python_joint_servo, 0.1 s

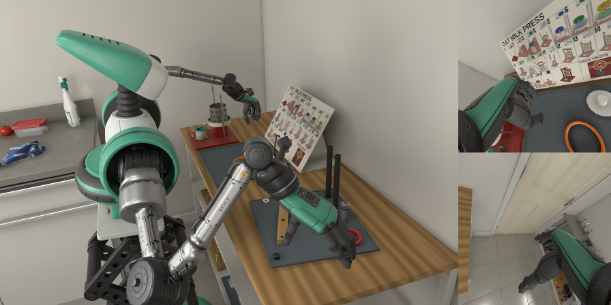R joints -6 62 58 117 52 -110 28, 334 -560 326, -1 0 -100, 77 -64 0, 96, tips 15 -12 123, 21 106 124, 4 106 125, -13 107 122, -28 104 102. L joints -33 113 27 100 71 -52 64, 544 436 190, 0 1 -100, -89 -46 0, 36, tips 15 -22 124, 21 -73 125, 4 -73 125, -12 -75 122, -28 -77 109. Torso joints 268. Base. Camera 58 -1062 816, 21 87 -44, 96 -28 -8
right.servo_j([-0.101, 1.083, 1.019, 2.041, 0.916, -1.924, 0.483])
right.gripper.move(0.096)
right.move_thumb(0.015, -0.012, 0.123)
right.move_index(0.021, 0.106, 0.124)
right.move_middle(0.004, 0.106, 0.125)
right.move_ring(-0.013, 0.107, 0.122)
right.move_little(-0.028, 0.104, 0.102)
left.servo_j([-0.570, 1.968, 0.467, 1.752, 1.237, -0.914, 1.118])
left.gripper.move(0.036)
left.move_thumb(0.015, -0.022, 0.124)
left.move_index(0.021, -0.073, 0.125)
left.move_middle(0.004, -0.073, 0.125)
left.move_ring(-0.012, -0.075, 0.122)
left.move_little(-0.028, -0.077, 0.109)
torso.move(0.268)
base.move(0.000, 0.000, 0.000)

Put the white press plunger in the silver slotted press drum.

right.servo_j([-0.100, 1.083, 1.020, 2.040, 0.917, -1.925, 0.482])
left.servo_j([-0.707, 2.114, 0.507, 1.766, 1.182, -0.867, 1.344])
left.gripper.move(0.040)
left.move_thumb(0.015, -0.018, 0.124)
left.move_index(0.021, -0.074, 0.125)
left.move_middle(0.004, -0.075, 0.125)
left.move_ring(-0.013, -0.075, 0.122)
left.move_little(-0.027, -0.076, 0.109)
